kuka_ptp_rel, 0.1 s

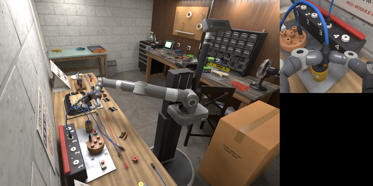R joints 106 77 -61 49 73 134 -71, -179 -740 200, 76 -53 -38, -57 -82 2, 8, tips 0 -18 157, 30 94 176, 0 13 160, -30 94 177. Torso joints 791. Base. Camera 789 -747 867, -79 36 -49, 38 92 5

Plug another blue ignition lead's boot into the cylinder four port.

PTP_REL {A1 -1.12, A2 0.72, A3 0.05, A4 -0.63, A5 5.88, A6 -5.22, A7 4.92}
GRIP(0.0)
